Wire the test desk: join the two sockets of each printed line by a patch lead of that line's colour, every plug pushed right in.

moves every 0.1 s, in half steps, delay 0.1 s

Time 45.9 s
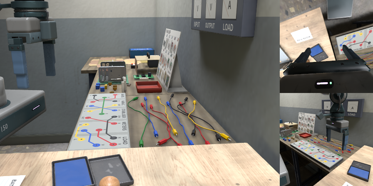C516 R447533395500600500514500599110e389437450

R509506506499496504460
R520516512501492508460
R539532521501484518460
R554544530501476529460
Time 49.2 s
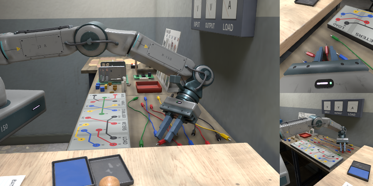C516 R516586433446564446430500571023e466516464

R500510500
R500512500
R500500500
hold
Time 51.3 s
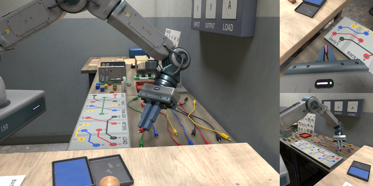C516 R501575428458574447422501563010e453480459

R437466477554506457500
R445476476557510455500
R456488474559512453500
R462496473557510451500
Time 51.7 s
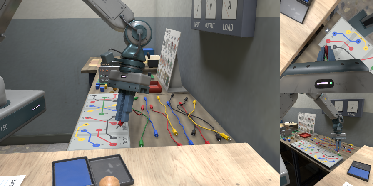C516 R487568423484597480424501565010e428456444

R468500474555510451500e399480414
R473504479553510450500e413498416
R483510483551510450500e422516409
R494518489545508453500e432536399
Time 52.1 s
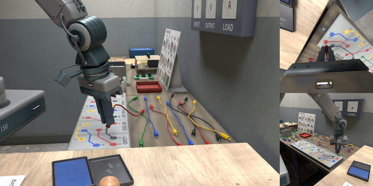C516 R480567418519596519429500571010e407451427

R508528501537506460500e447554393
R518532513527506470500e464560404
R521526518515504484500e486546441
R516516515e500526474
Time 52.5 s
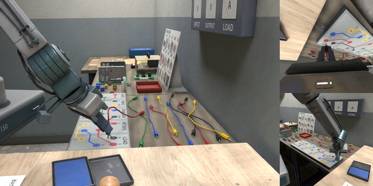C516 R480572418546579541433500575010e395460407

Re505510493
hold
R500500500
hold
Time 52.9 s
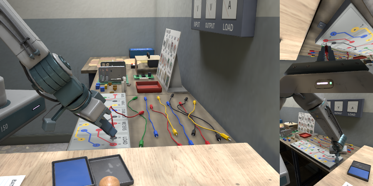C516 R482574420548577542434500575010e395463404

R502502500500500500504
R502504498
R502508500
R500510500
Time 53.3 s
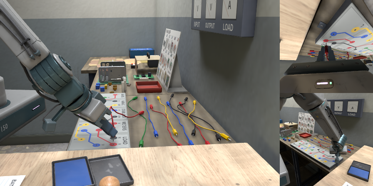C516 R483575420548577542434500575011e396464403

R500512500
R500512500
R500512500
R500514500
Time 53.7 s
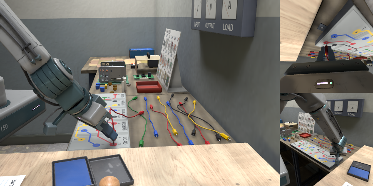C516 R483577420548577542434500575011e396465402

R502514500
R502516500
R502520500500500502500
R502520500
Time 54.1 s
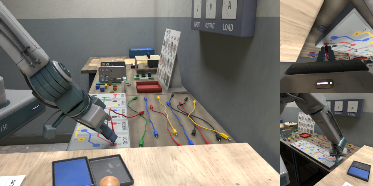C516 R482578420549576543434500575011e396467400

R502522500
R504528501
R504530501
R504502499500500500500
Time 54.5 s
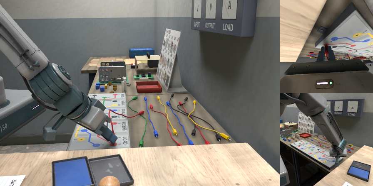C516 R482579420549575544434500575011e396468399

R504502501497500504500
hold
R504500501498502500500
hold
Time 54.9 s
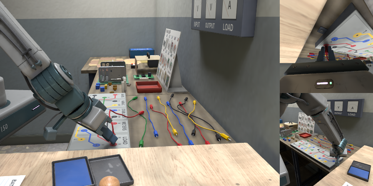C516 R482579420548577543433500575011e397467400

hold
hold
R504504501500500500500
R504508501
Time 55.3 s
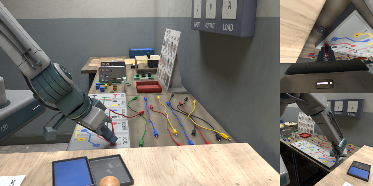C516 R482579420548577543434499575011e397467400

R504514501
R502518500
R504524501
R504528501
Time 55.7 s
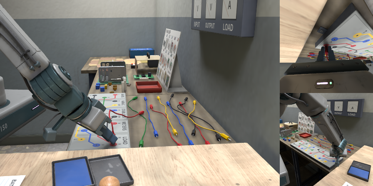C516 R482579420549576544433500575011e397468399

R504532501
R504536503497502506500
R504536503
R504502501500500502500
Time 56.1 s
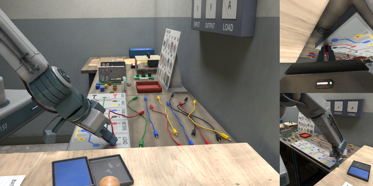C516 R482580420549575544434500575011e396469398

R504502501499500504500
hold
hold
hold
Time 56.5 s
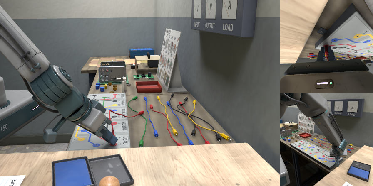C516 R482580420548576544434499575011e396469399

hold
R500500500
hold
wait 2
R500500500500500500515
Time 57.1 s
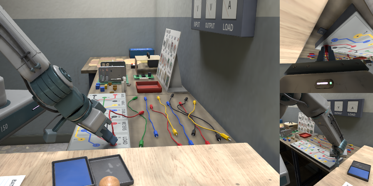C516 R482580420548576544434499575011e396469399

hold
hold
hold
R500500500
R495492495498502502500
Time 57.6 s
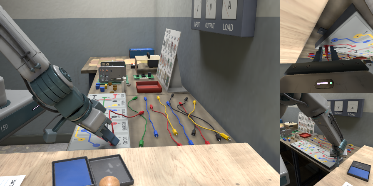C516 R483580420548576544434499575026e396469399

R487478492495504503500
R474456487490514510500
R466440488487524518500
R465442500481536527500
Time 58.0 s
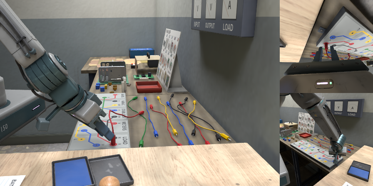C516 R479573417547580537439499579026e395462405

R473454514480544535500
R484466522482546535500
R492474525486544532500
R495480528491544531500
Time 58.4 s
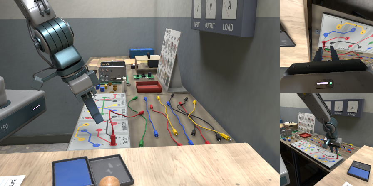C516 R474564421534593513466499594026e399445434

R498484532492544533500
R503486541496546536500
R508488550498550536500
R514492561502556535500
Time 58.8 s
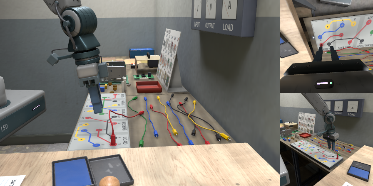C516 R473561428512599501499499600026e406442451

R522494573506560536500
R530498582510562534500
R536502587515564533500
R535506589519566532500
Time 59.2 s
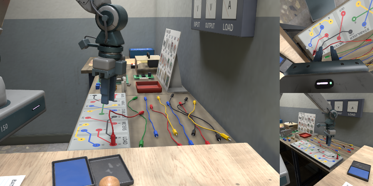C516 R479560444488599506541500591026e417446458

R537510590521566530500
R538514588526566527500
R538516588528566523500
R538520586531568518500
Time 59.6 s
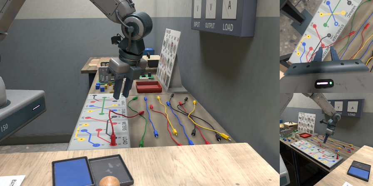C516 R486562463475592531579501561026e430454460

R540524584534570514500
R539530580535570508500
R539536578534568504500
R538542576530566501500
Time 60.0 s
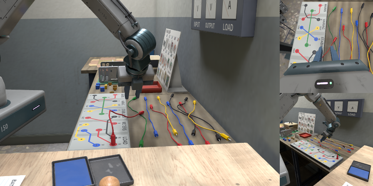C516 R495567481490579561599500516026e437460457

R535548569527562499500
R528552551521552496500
R519552534515538495500
R509542518507522497500
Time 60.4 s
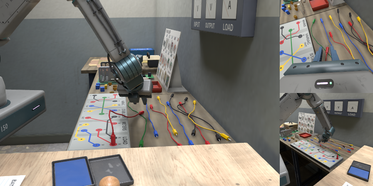C516 R501577494518566573597501476026e440465453

R503530507502510498500
R500516502
R500506500500502498500
hold
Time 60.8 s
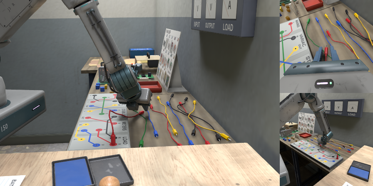C516 R502583496524564573595500469026e443469450

hold
R500504498
R498510500
R498514500
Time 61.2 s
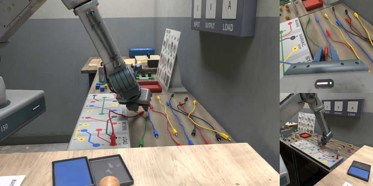C516 R502583496524564573595500468026e443469450

R498514500
R500512500
R500510500
R500506500
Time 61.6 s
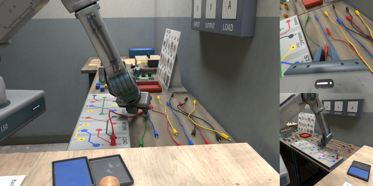C516 R502586496524564573595500468026e445471449

R500504500500500500474
hold
hold
hold
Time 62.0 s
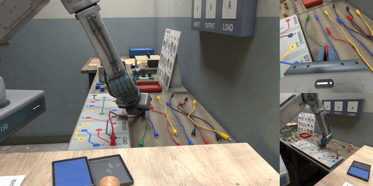C516 R502587496524564573595500469010e445472449

R500498498
R498488498498500502500
R495474493493500503500
R487458482483498505500
R475448469470496509500
